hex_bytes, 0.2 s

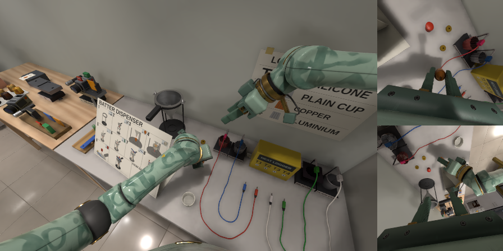R 124 318 341, -52 83 22, -50 -8 -86, 46. L 50 555 325, 27 89 37, 93 -33 12, 25. Base. Head 0 47. Camera 1536, 0 73 68, 100 0 0

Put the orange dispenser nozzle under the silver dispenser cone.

6DA8F08576A16E05EC9408AA88959F614846761D34800800800800800
